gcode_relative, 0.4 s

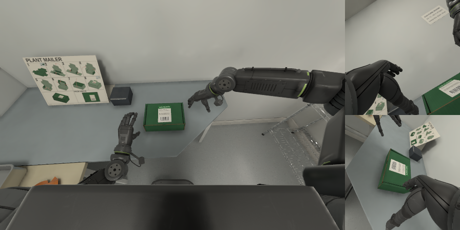R 476 -133 174, -8 -16 -98, 42 89 -18, 81, tips 13 -11 103, 18 89 104, 3 90 105, -11 90 102, -23 86 87. L 388 166 169, 84 -16 -52, -53 -6 -84, 81, tips 12 10 103, 18 -89 104, 3 -89 105, -11 -90 102, -24 -88 86. Base. Head 0 56. Camera 124 0 636, 56 0 -83, 0 -100 0

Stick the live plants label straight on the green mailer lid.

M2
